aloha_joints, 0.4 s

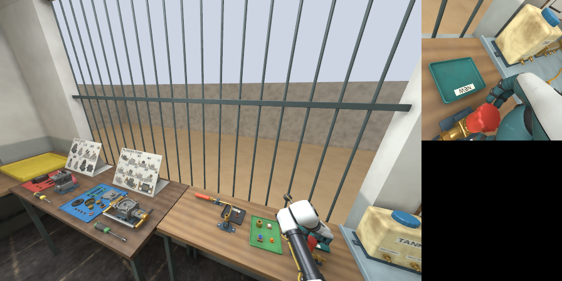R joints 24 21 85 -17 -99 71, 477 -473 121, 0 0 -100, 14 -99 0, 48, tips 14 15 124, 24 78 126, 5 78 126, -10 42 57, -22 41 53. Torso joints 412. Base. Camera 89 -11 735, 93 -7 -35, -7 -100 0
[0.418, 0.367, 1.480, -0.289, -1.723, 1.238, 0.50, 0.014, 0.015, 0.124, 0.024, 0.078, 0.126, 0.005, 0.078, 0.126, -0.010, 0.042, 0.057, -0.022, 0.041, 0.053, 0.412, 0.000, 0.000, 0.000]

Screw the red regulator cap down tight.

[0.149, 0.690, 1.748, 0.345, -1.308, 0.614, 0.52, 0.015, 0.014, 0.124, 0.023, 0.079, 0.126, 0.006, 0.079, 0.126, -0.010, 0.039, 0.064, -0.022, 0.040, 0.058, 0.412, 0.000, 0.000, 0.000]
